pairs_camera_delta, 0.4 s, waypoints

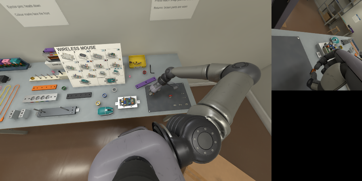R 126 26 706, -3 47 88, -87 42 -26, 2, tips 15 28 90, 16 49 91, 5 36 58, -8 35 51. Base. Head -20 64. Camera 685, 0 -45 -90

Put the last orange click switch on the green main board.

position x=-108 y=+14 z=-21 rotation rx=-1.7 ry=+8.2 rz=+15.2 grip=-2 thumb thumb_x=+0 thumb_y=+3 thumb_z=-1 index index_x=+0 index_y=-3 index_z=-1 middle middle_x=+0 middle_y=+0 middle_z=+0 ring ring_x=+0 ring_y=+0 ring_z=+0 | base forward=+0 left=+0 turn_left=+0.0
